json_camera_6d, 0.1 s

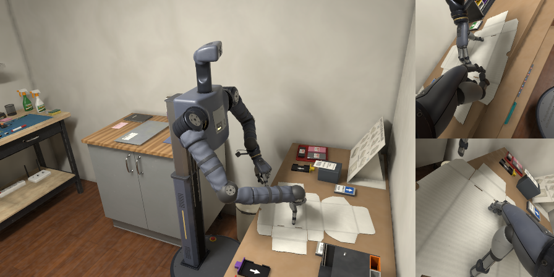R 422 371 1516, 9 91 42, 31 -42 85, 96, tips 10 -27 114, 21 120 115, 4 121 114, -13 122 111, -28 118 92. L 292 243 1683, 8 92 39, -51 -30 81, 0, tips 33 -78 95, 29 -110 121, 5 -40 64, -9 -38 58, -22 -37 55. Base. Camera 1789, -7 -91 -41
{"right": {"position": [0.422, 0.371, 1.516], "rotation": [-0.946, -0.056, 0.319, 0.312, -0.420, 0.852], "gripper": 0.096, "thumb": [0.010, -0.027, 0.114], "index": [0.021, 0.120, 0.115], "middle": [0.004, 0.121, 0.114], "ring": [-0.013, 0.122, 0.111], "little": [-0.028, 0.118, 0.092]}, "left": {"position": [0.292, 0.243, 1.683], "rotation": [-0.856, 0.259, -0.447, -0.511, -0.298, 0.806], "gripper": 0.000, "thumb": [0.033, -0.078, 0.095], "index": [0.029, -0.110, 0.121], "middle": [0.005, -0.040, 0.064], "ring": [-0.009, -0.038, 0.058], "little": [-0.022, -0.037, 0.055]}, "base": [0.000, 0.000, 0.000]}

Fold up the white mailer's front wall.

{"right": {"position": [0.415, 0.377, 1.527], "rotation": [-0.936, -0.085, 0.342, 0.346, -0.407, 0.845], "gripper": 0.096, "thumb": [0.015, -0.028, 0.113], "index": [0.021, 0.120, 0.115], "middle": [0.004, 0.121, 0.116], "ring": [-0.013, 0.122, 0.111], "little": [-0.028, 0.119, 0.091]}, "left": {"position": [0.276, 0.253, 1.679], "rotation": [-0.861, 0.252, -0.441, -0.502, -0.283, 0.817], "gripper": 0.000, "thumb": [0.033, -0.078, 0.095], "index": [0.029, -0.110, 0.121], "middle": [0.005, -0.040, 0.064], "ring": [-0.009, -0.038, 0.058], "little": [-0.022, -0.037, 0.055]}, "base": [0.000, 0.000, -0.001]}
